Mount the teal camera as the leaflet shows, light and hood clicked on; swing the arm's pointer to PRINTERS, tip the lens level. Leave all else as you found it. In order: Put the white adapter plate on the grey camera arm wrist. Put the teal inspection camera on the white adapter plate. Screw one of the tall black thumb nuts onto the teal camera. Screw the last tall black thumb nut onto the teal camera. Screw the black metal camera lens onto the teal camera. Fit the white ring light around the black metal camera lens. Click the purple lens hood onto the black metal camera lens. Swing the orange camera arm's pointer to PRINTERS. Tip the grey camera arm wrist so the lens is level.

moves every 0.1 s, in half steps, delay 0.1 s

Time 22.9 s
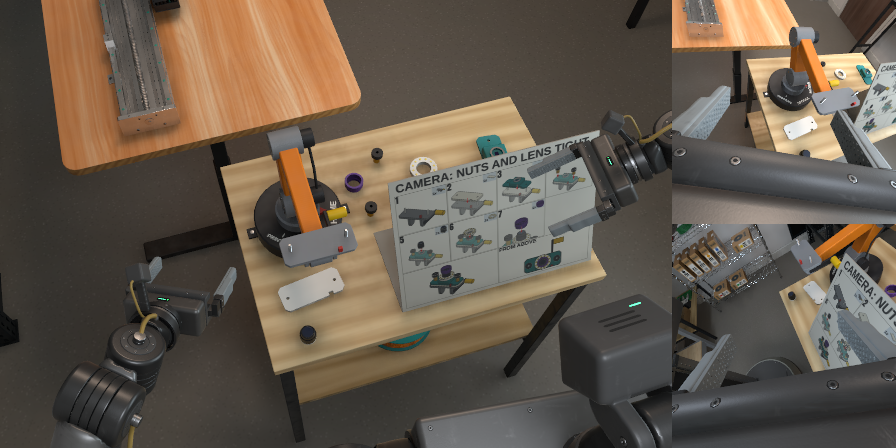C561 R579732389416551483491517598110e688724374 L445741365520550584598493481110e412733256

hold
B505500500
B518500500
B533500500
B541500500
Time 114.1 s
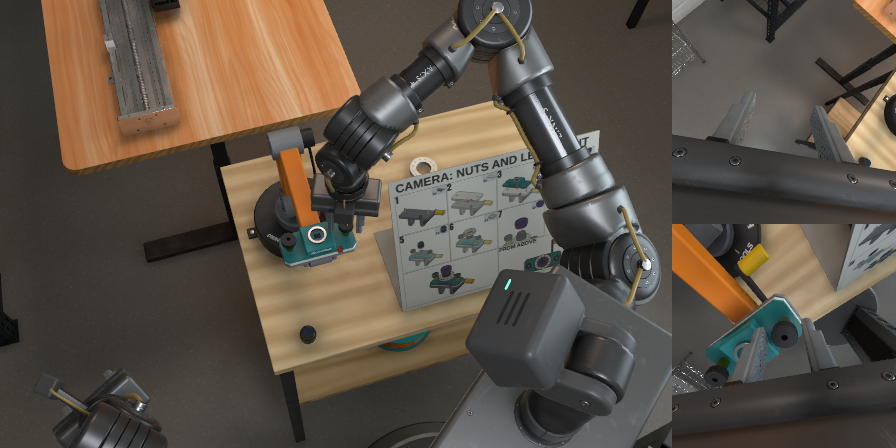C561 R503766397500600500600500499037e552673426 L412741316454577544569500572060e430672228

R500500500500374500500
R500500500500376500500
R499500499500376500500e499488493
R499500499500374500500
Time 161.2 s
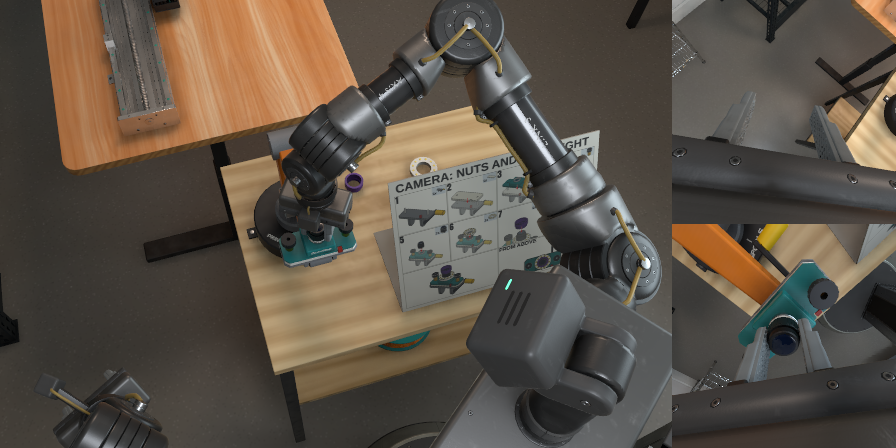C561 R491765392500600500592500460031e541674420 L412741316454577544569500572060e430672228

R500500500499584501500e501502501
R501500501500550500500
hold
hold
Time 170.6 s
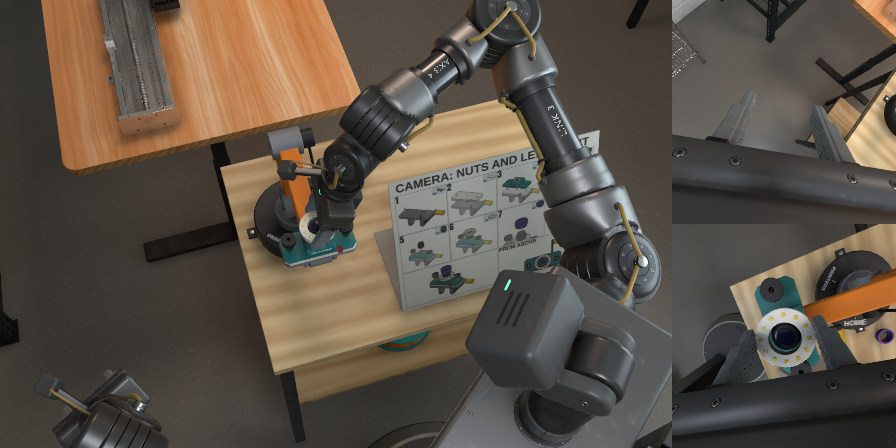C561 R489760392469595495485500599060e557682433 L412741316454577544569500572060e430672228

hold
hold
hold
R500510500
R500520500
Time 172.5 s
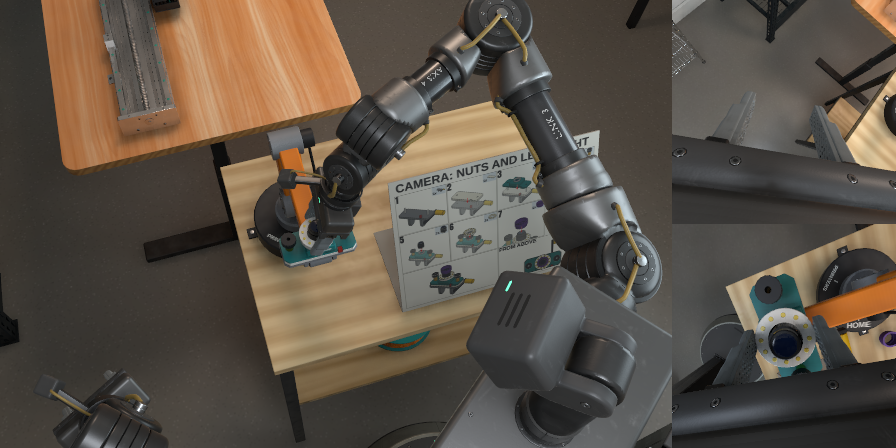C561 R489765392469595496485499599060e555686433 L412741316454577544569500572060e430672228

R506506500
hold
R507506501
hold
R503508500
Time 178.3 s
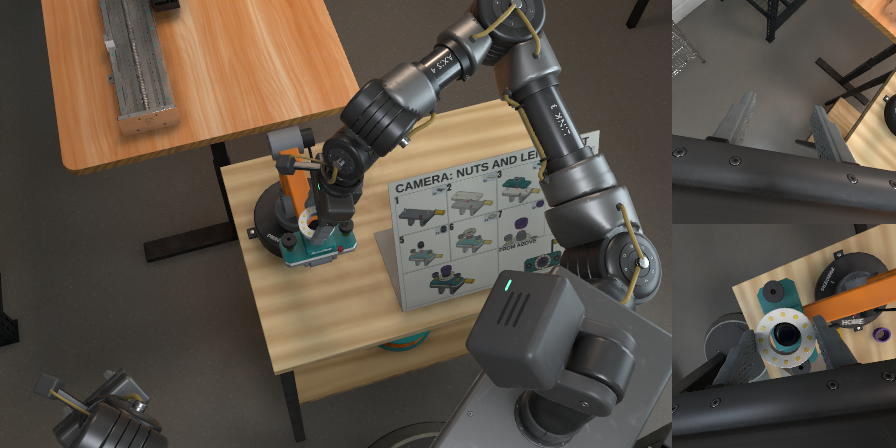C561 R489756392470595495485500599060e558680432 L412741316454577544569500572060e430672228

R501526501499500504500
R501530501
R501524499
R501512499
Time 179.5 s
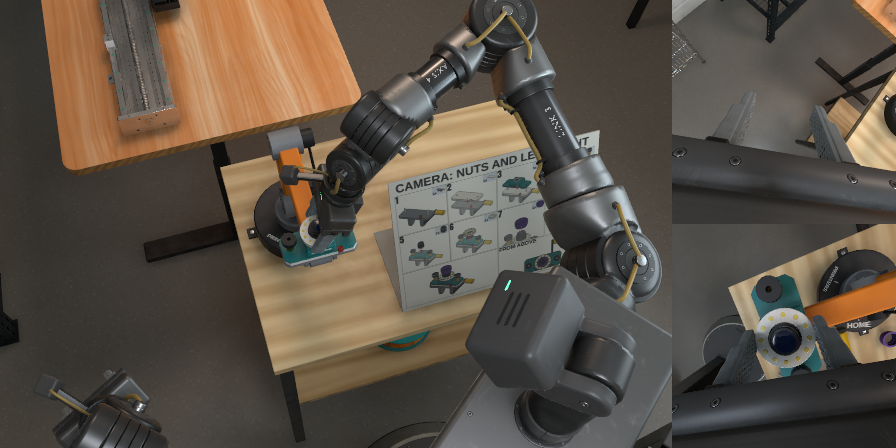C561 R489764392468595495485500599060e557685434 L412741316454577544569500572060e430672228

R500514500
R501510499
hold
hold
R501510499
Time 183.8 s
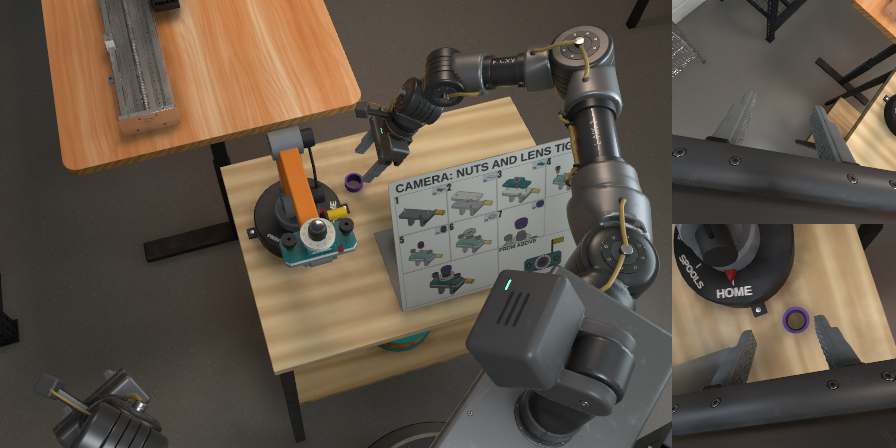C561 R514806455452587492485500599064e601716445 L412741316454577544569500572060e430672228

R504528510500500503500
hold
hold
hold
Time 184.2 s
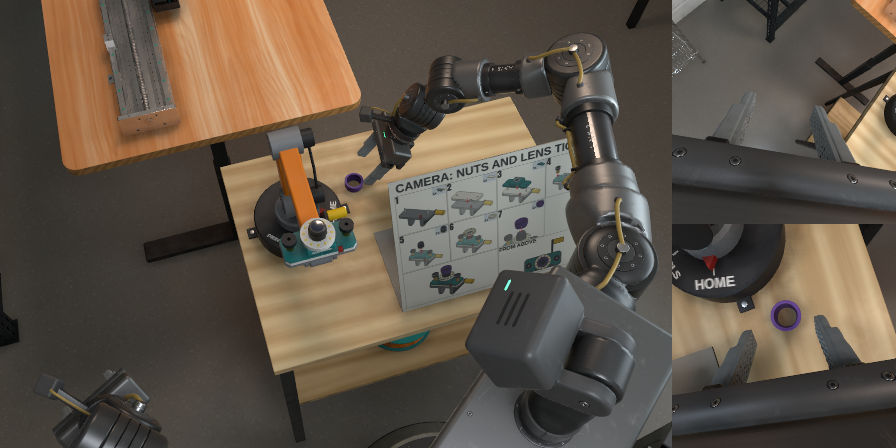C561 R515811457451587492484500599064e601720445 L412741316454577544569500572060e430672228

hold
R487518499
R475538497
R467550496
R472550497
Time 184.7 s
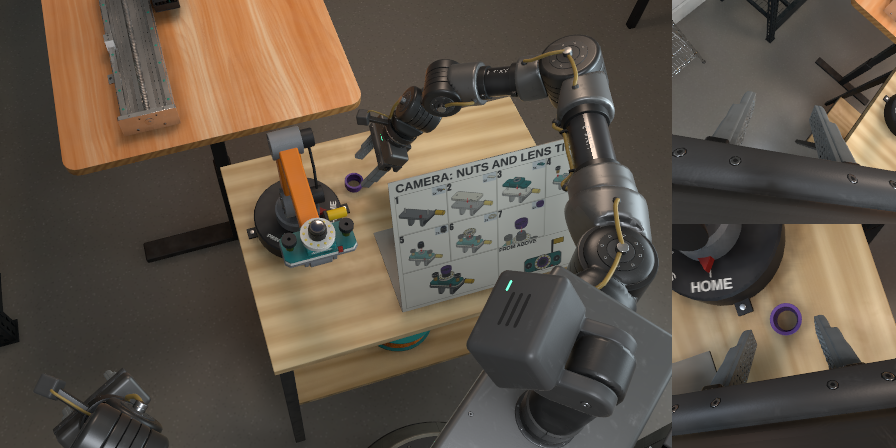C561 R512815457451587492484500599064e598722445 L412741316454577544569500572060e430672228

R482544499
R490536499
R496522499e489506497
hold
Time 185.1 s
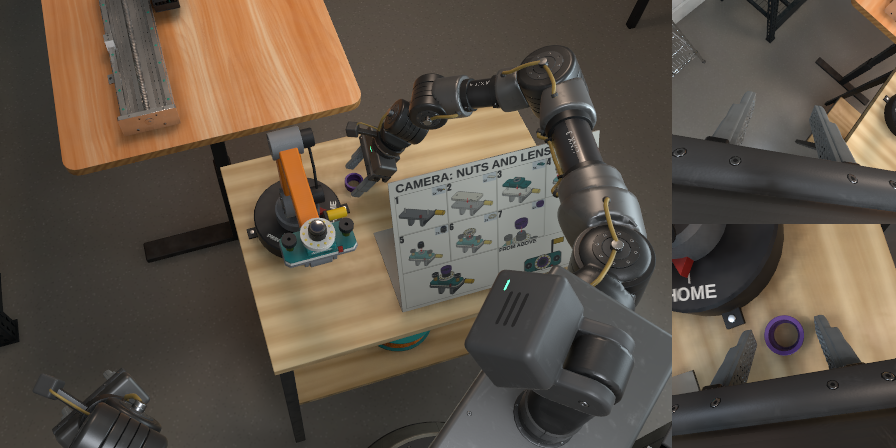C561 R508824457451587492484500599064e591728444 L412741316454577544569500572060e430672228

hold
R501500499500500500460
R501498499500500500460
R500498500500500500460
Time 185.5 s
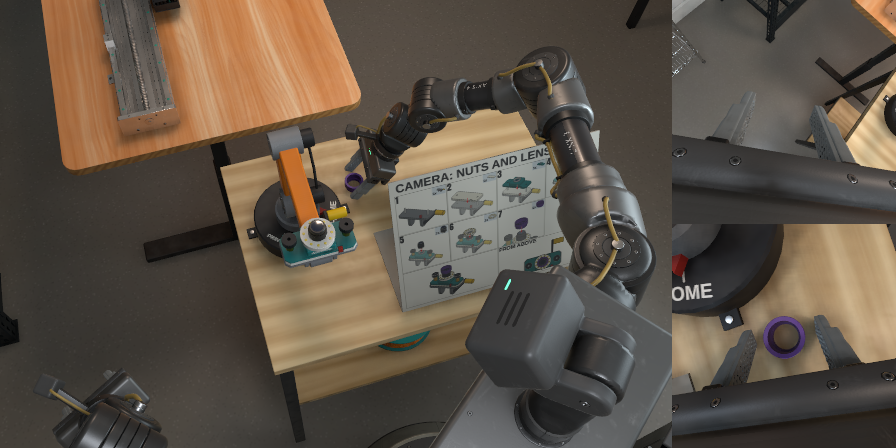C561 R508825457451587492484500599064e590728444 L412741316454577544569500572060e430672228

R500500500500500500460
R500500500500500500460
hold
hold
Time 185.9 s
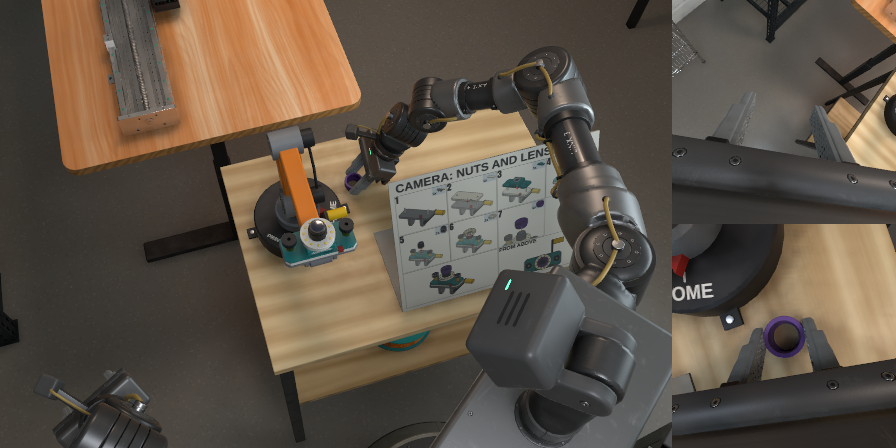C561 R508825457451587492484500599040e590728444 L412741316454577544569500572060e430672228

hold
R503480500
R503454497
R503422492500504500500
R499400482500508500500
R497380475500510500500
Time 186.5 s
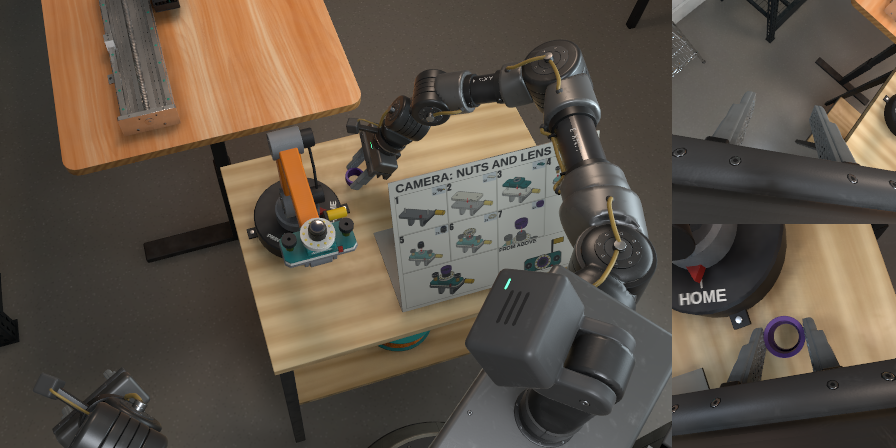C561 R508817456450587493485500599040e594723445 L412741316454577544569500572060e430672228

R494372469500510500500
R491370463499512499500
R489374458499512499500e508436497
R483378443500512500500
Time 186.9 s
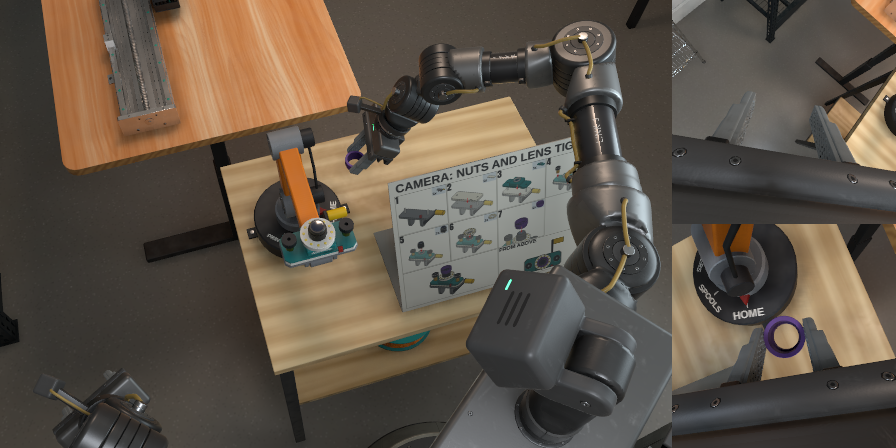C561 R507792450450586497493500600040e601712445 L412741316454577544569500572060e430672228

R480386429500512500500
R474400415499512499500
R470414402499512499500
R466428393499512499500
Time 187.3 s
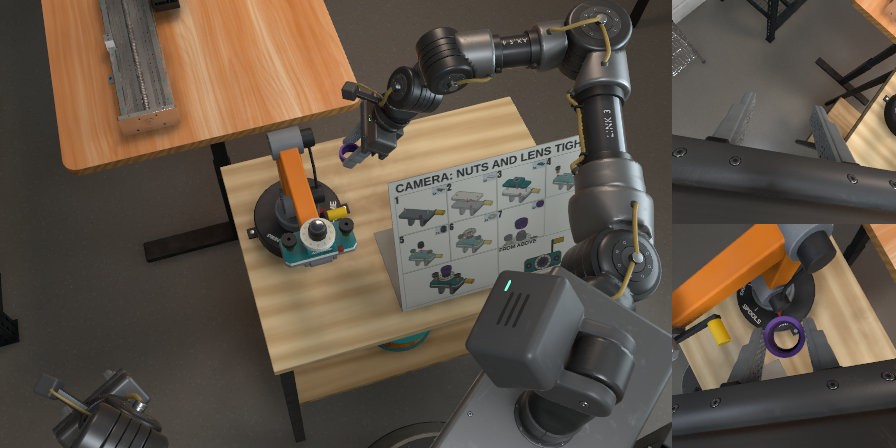C561 R504770437449586501502500600040e599701444 L412741316454577544569500572060e430672228

R462438383500512500500e414434484
R462446380500512500500e398428475
R462454380501512499500e388424465
R463458384499512499500
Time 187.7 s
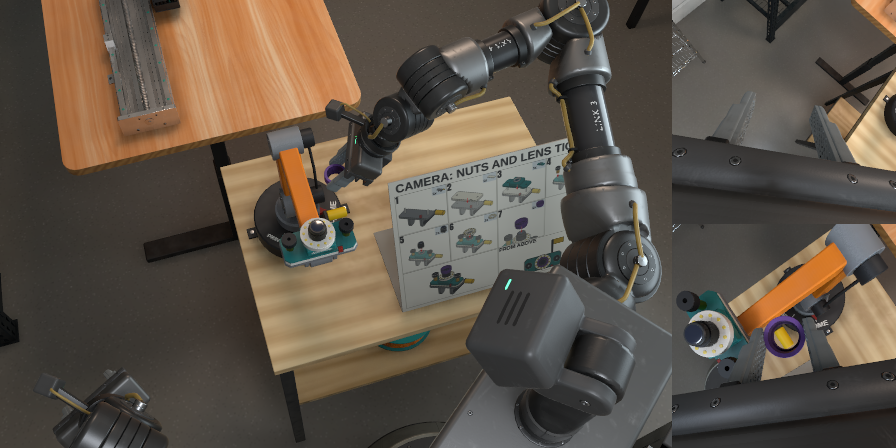C561 R497757415450586505510500599040e583689442 L412741316454577544569500572060e430672228

R467468394499510499500
R477492426500508500500
R489518460500508500500
R497522486
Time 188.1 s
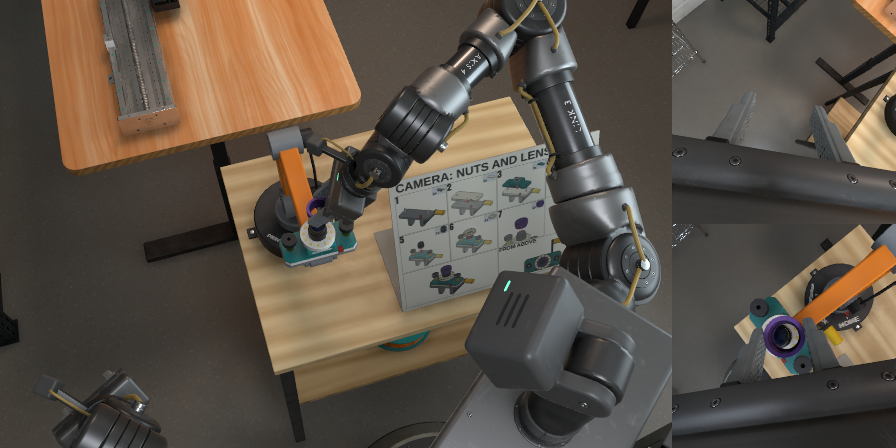C561 R490751395451587509517499598040e563677433 L412741316454577544569500572060e430672228

hold
hold
hold
hold
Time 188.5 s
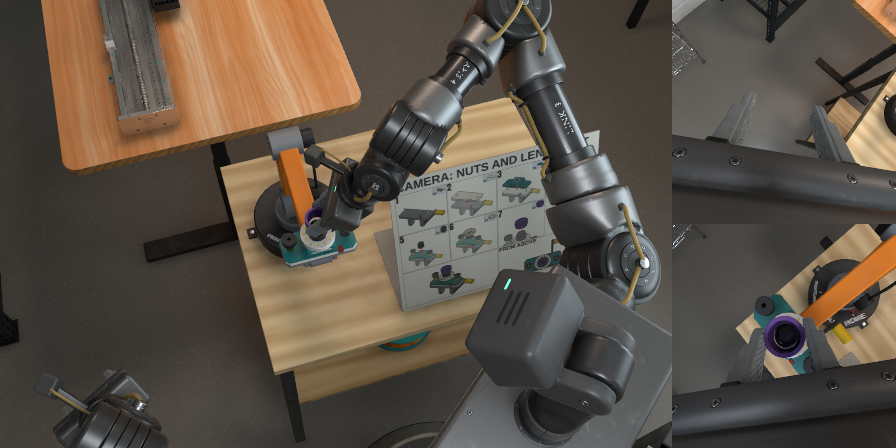C561 R489754393451587510520500598040e559678432 L412741316454577544569500572060e430672228

hold
R500506500
R500514500
R500518500
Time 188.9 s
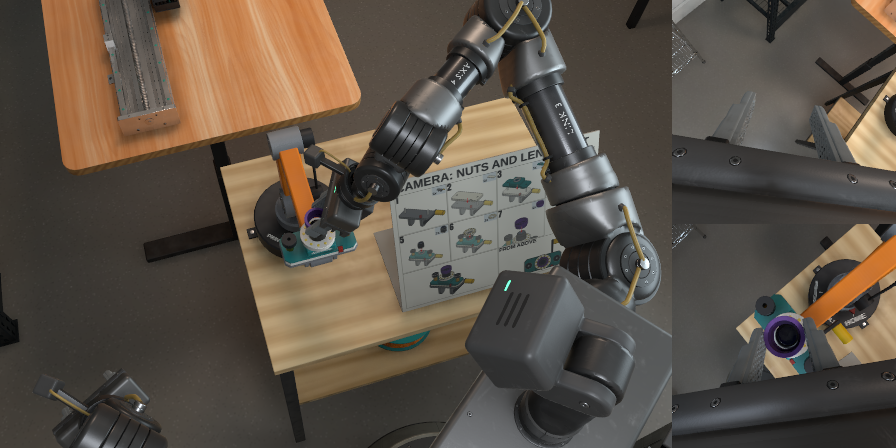C561 R489754393451587510520500598040e559678432 L412741316454577544569500572060e430672228

R500516500
R500510500
hold
hold
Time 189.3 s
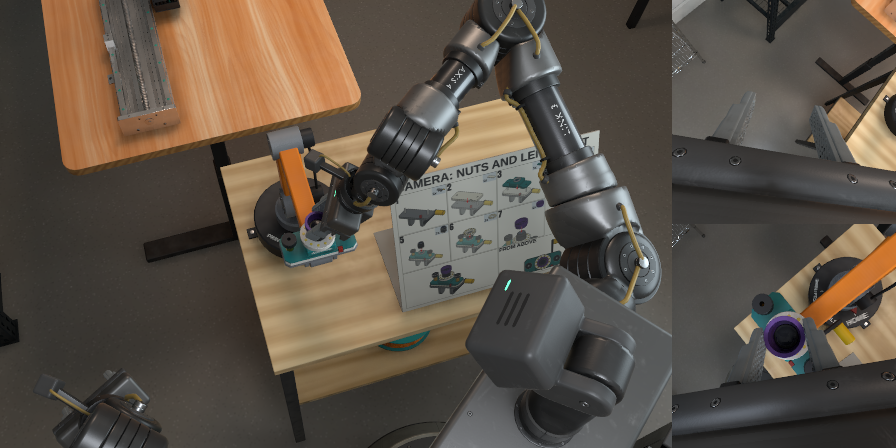C561 R489757393451587510520500598040e558680432 L412741316454577544569500572060e430672228

hold
R501506499
R500514500
R500518500
R500524500
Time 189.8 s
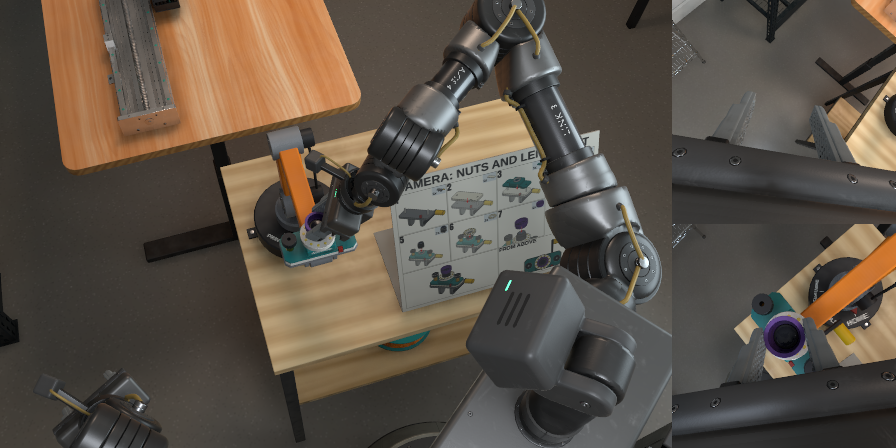C561 R489757393450586510520500598040e558680433 L412741316454577544569500572060e430672228

hold
hold
R500514500
R500508500
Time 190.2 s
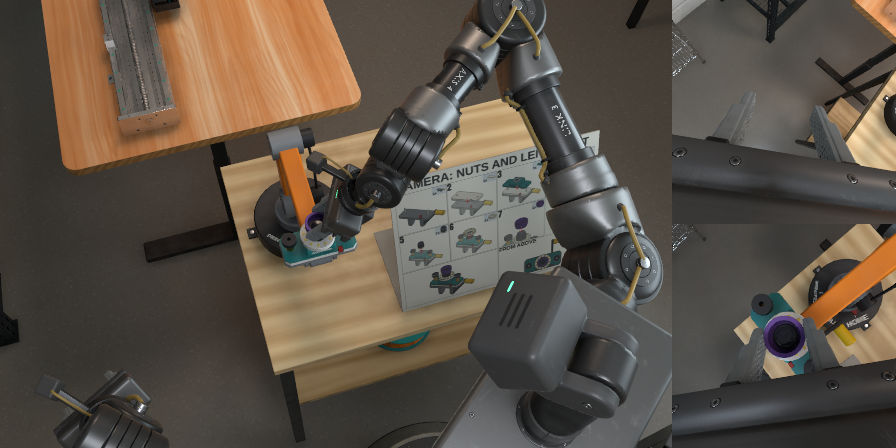C561 R489757393449586511520499598040e558681433 L412741316454577545569500572060e430672228

R501500499
R501494499
hold
R501492499
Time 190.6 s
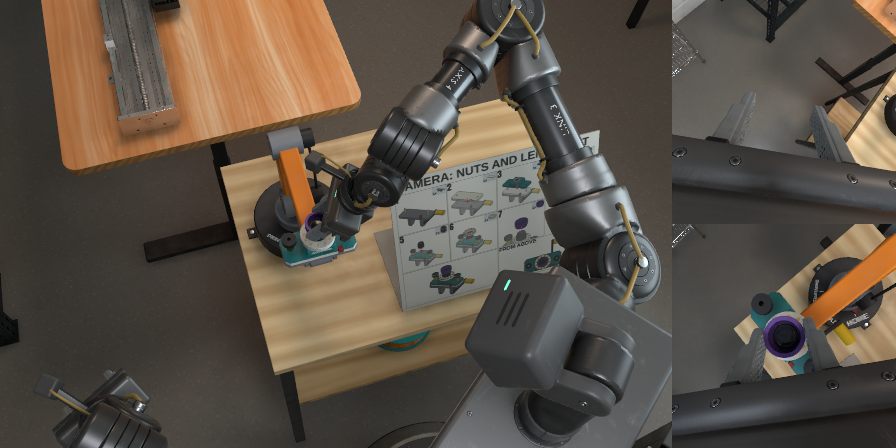C561 R489757393451586510519500598040e558681433 L412741316454577544569500572060e430672228

hold
hold
R501492499500500500516
hold
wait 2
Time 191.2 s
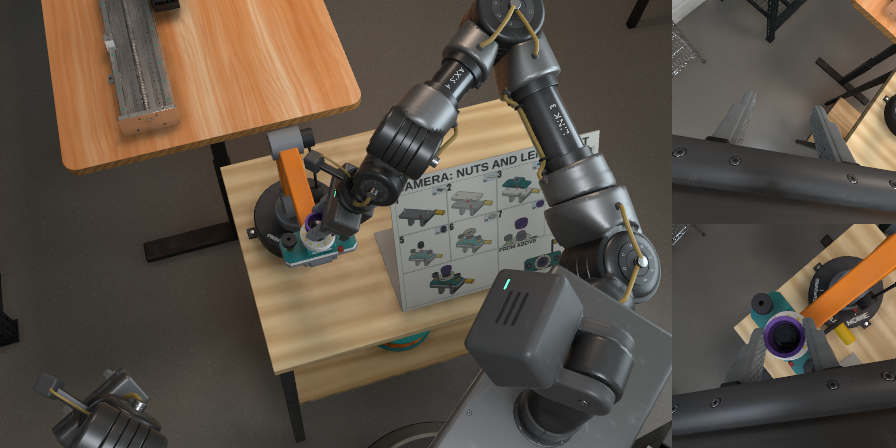C561 R489757393451587510519500598044e558681433 L412741316454577544569500572060e430672228

R503498500
R504482501e510480496
R507462501500502500500e517466492
R507450513499514496500e516456484
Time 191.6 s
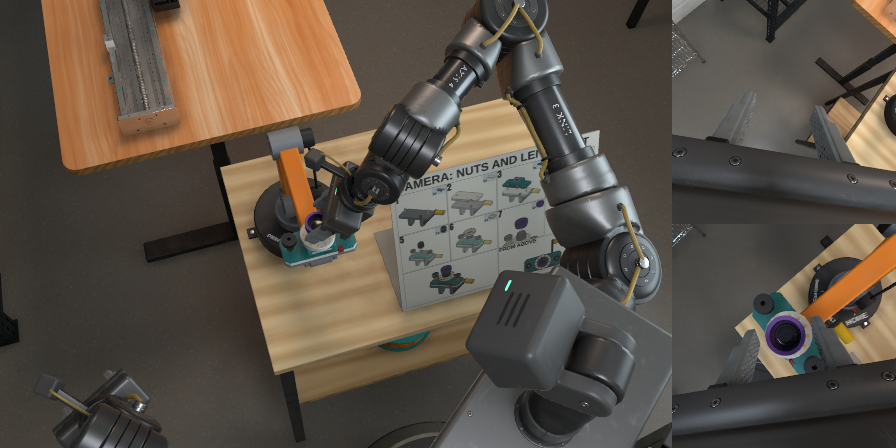C561 R490755393451587510519500598056e559679432 L412741316454577544569500572060e430672228

R503454528496528487500e508444475
R492480551492546477500e486448466
R482512566487562470500e460464463
R476534575483570469500e446486466
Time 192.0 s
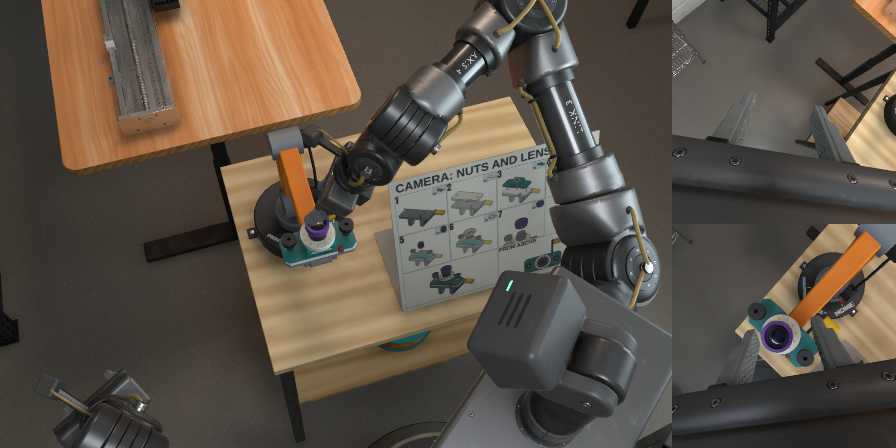C561 R490747398460590515536501593056e560669428 L412740316454577545569500572060e430672228

R476540572480572472500e443508475
R480548559477572475500e443530486
R486556548475572477500e448532487
R489562534475566483500e456540496
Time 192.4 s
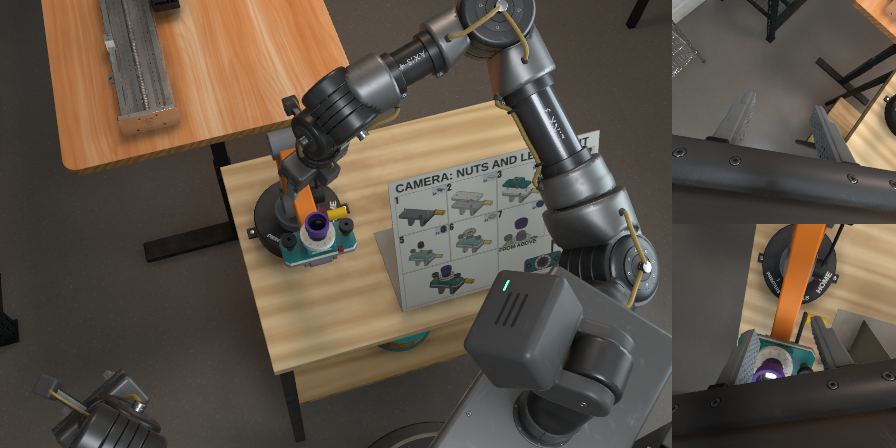C561 R485755412487598514576501565056e549670423 L412741316454577544569500572060e430672228

R490562524477558489500e469550506
R493562513484538493500e482550513
R497558508493516499500
R500556503
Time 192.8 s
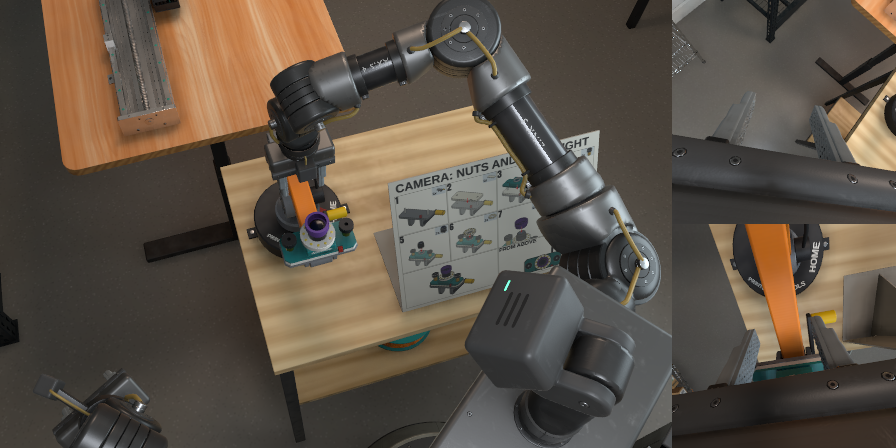C561 R483767417500600501595500530056e542679423 L412741316454577544569500572060e430672228

R500554500
R500550500500500500500e493538510
R500542500500500500460e494534508
R500526500500500500460
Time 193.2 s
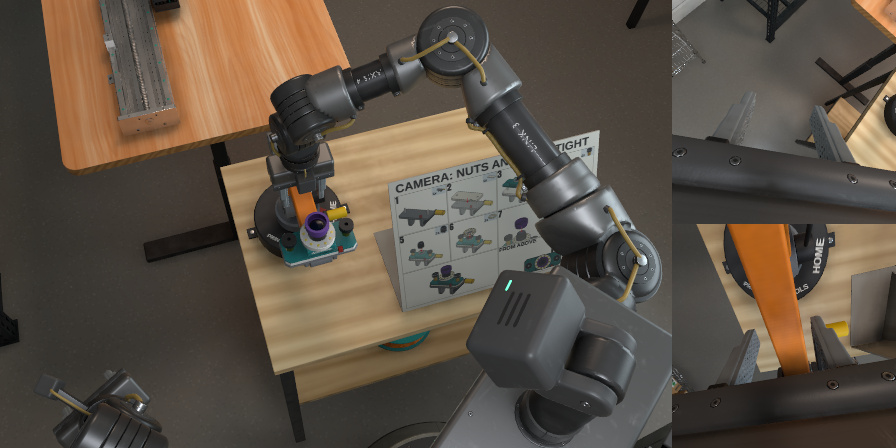C561 R483778418500600500596500529056e540686425 L412741316454577544569500572060e430672228

R500510500500500500460
R501500499500500500460
R499498499500500500490
R499498499500500500490
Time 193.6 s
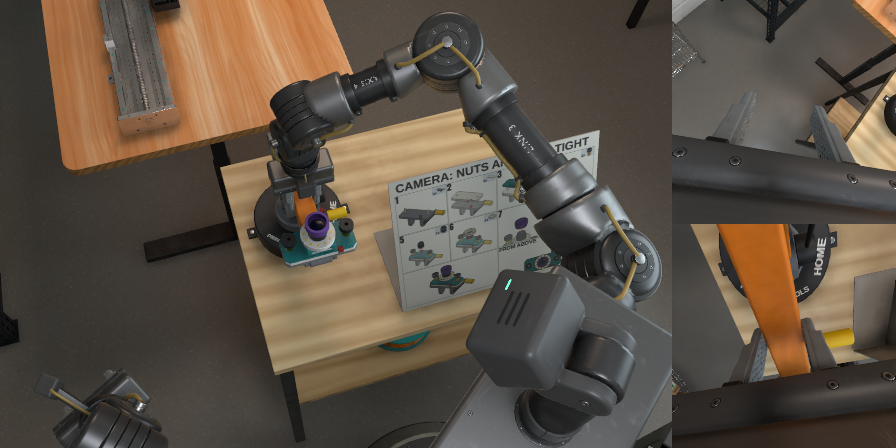C561 R483781418500600500596500528038e540689426 L412741316454577544569500572060e430672228

R499498499500500500490
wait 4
R494498497501510501500
R486498494501522501500
R475498494500542500500
R466498494500558500500
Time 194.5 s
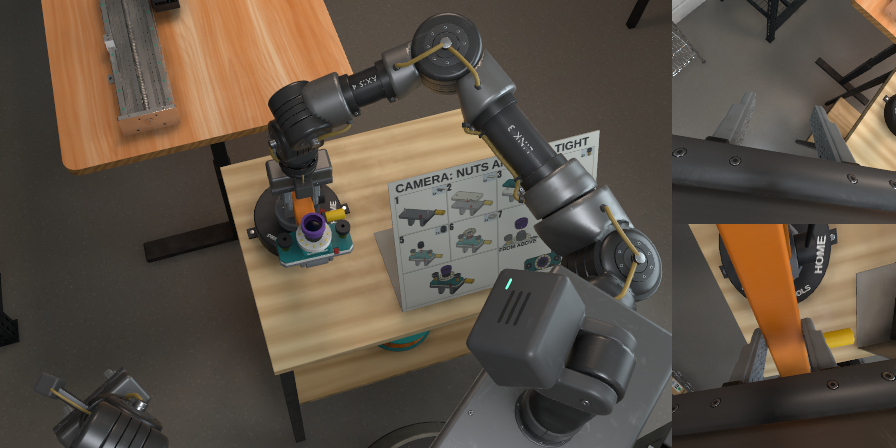C561 R482781418500600500598500521038e539689425 L412741316454577544569500572060e430672228

R460498497500566500500
R462498501500564500500
R463498506500562500500
R466500509500562500500e472498475
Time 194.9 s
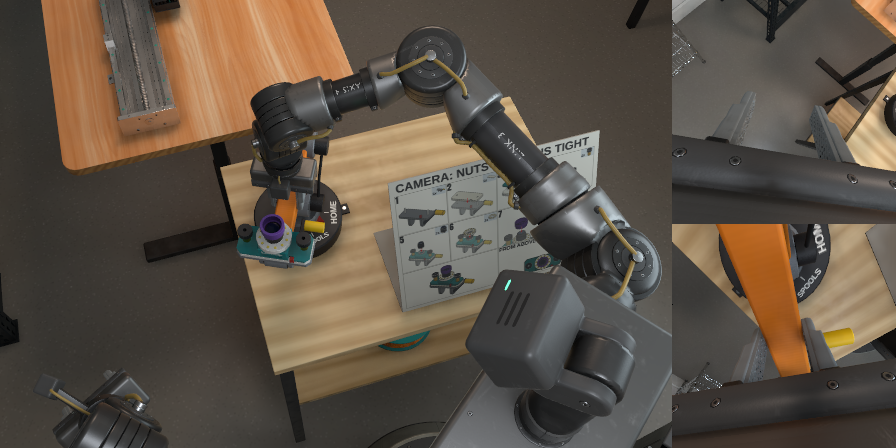C561 R475781418500600500598500478038e534693423 L412741316454577544569500572060e430672228

R467498513500562500500
R467498516500562500500
R469498520500562500500
R472500523501562501500e476510479
